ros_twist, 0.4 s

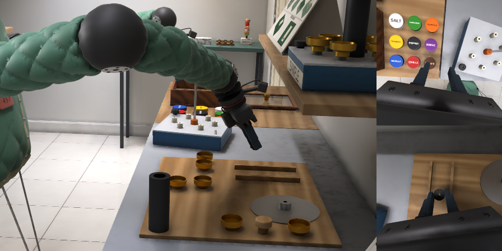R 816 -18 105, 47 14 -87, 29 -96 0, 27. L 575 531 170, 29 -4 -95, -13 -99 0, 46. Base. Camera 712 -1442 547, -5 96 -27, 100 6 3

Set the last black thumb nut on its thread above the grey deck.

right_twist: {linear: {x: -0.093, y: 0.218, z: 0.021}, angular: {x: -0.02, y: 0.06, z: 0.38}}
right_gripper: {position: 0.014}
left_twist: {linear: {x: -0.001, y: -0.048, z: -0.017}, angular: {x: 0.02, y: 0.12, z: 0.70}}
left_gripper: {position: 0.046}
cmd_vel: {linear: {x: 0.000, y: 0.000}, angular: {z: 0.000}}
